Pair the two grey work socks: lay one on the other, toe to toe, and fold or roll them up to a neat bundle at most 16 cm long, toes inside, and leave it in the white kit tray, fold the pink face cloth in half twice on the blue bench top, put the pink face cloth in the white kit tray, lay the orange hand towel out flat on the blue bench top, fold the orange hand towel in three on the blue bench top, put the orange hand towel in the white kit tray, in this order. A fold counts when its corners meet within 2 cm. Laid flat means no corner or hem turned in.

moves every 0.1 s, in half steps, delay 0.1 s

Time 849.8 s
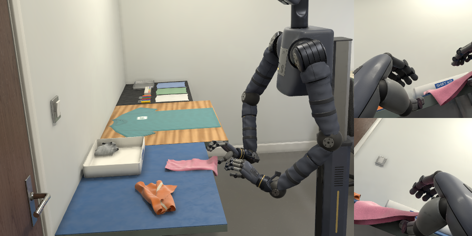C515 R534680732413526458471404500053t515513624i521580625m504580625r488581621l472583609e590626795 L550683693420525554531595501032t515477624i521430625m504430625r488429621l472427609e640636644

R501506498t500505500i500495500m500495500r500495500l500495500
R501506498t500504500i500495500m500495500r500495500l500494500
R502506501t500504500i500495500m500495500r500495500l500494500
R502506501t500504500i500495500m500495500r500495500l500495500
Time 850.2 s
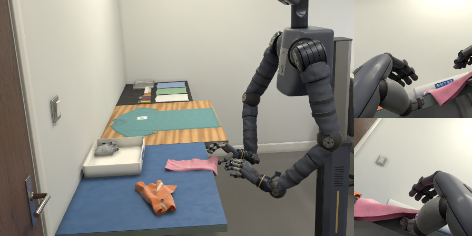C515 R534682732413526458471404500040t515519624i521573625m504574625r488574621l472575609e591627794 L550683693420525554531595501032t515477624i521430625m504430625r488429621l472427609e640636644

R503506499t500504500i500495500m500495500r500495500l500495500
R503506499t500504500i500495500m500495500r500495500l500495500
R502506501t500504500i500495500m500495500r500495500l500495500
R502506501t500504500i500495500m500495500r500495500l500495500
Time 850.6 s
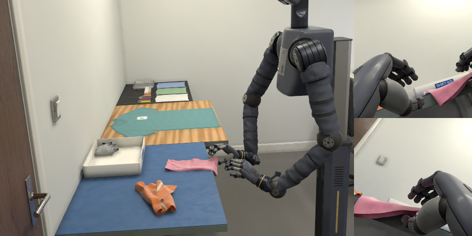C515 R535683732413526458471404500030t515523624i521567625m504568625r488568621l472569609e591628793 L550683693420525554531595501032t515477624i521430625m504430625r488429621l472427609e640636644

R503506499t500504500i500495500m500495500r500495500l500495500
R503506499t500504500i500495500m500495500r500495500l500495500
R503504499t500505500i500495500m500495500r500495500l500495500
R501504498t500505500i500495500m500495500r500495500l500495500
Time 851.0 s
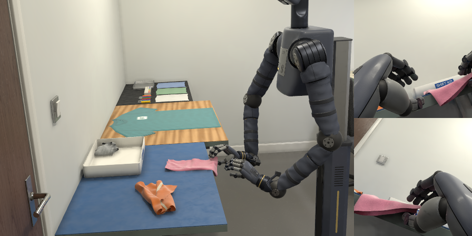C515 R535684732413526458471404500019t515527624i521561626m504562626r488562621l472563609e592628792 L550683693420525554531595501032t515477624i521430625m504430625r488429621l472427609e640636644

R500506500t500505500i500494500m500494500r500495500l500495500
R502506501t500505500i500494500m500494500r500495500l500495500
R502506501t500505500i500494500m500494500r500495500l501495500
R502506501t500505500i500494500m500494500r500495500l501495500
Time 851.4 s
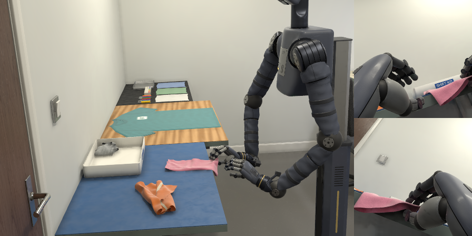C515 R536686732413526458471404500007t515533624i521555626m504555626r488556622l472557609e592629790 L550683693420525554531595501032t515477624i521430625m504430625r488429621l472427609e640636644

R503504499t500505500i500494499m500494500r500495500l500495500
R503502499t500506499i500494498m500494499r500495500l500495500
Rt500507500r500495500l500496500
Rt500507498m500497498r500496500
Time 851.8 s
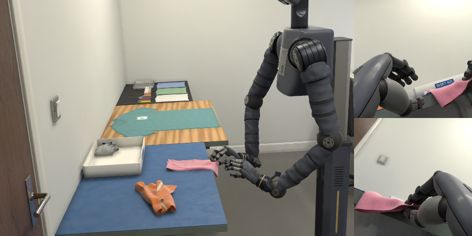C515 R536686732413526458471404500001t515535625i521551626m504551627r488550622l472551609e593630790 L550683693420525554531595501032t515477624i521430625m504430625r488429621l472427609e640636644

Rt501514496i499493498m500495497
Rt502521492i499489496m501492496
Rt502522492i498488495
hold
